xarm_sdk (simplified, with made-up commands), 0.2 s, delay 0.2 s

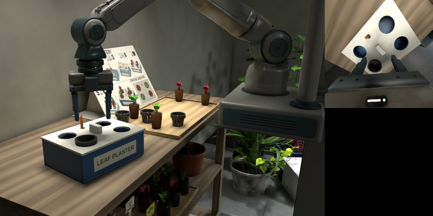R 447 493 143, 1 0 -100, -77 -64 0, 72. Base. Camera -67 1150 404, 40 -87 -28, -91 -42 1
arm.set_servo_cartesian([447.0, 493.3, 143.1, -179.9, -0.3, -50.4])
arm.set_gripper_position(559)
base.move(0.0, 0.0, 0.0)

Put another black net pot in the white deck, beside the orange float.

arm.set_servo_cartesian([477.4, 400.6, 148.0, -180.2, -0.4, -52.2])
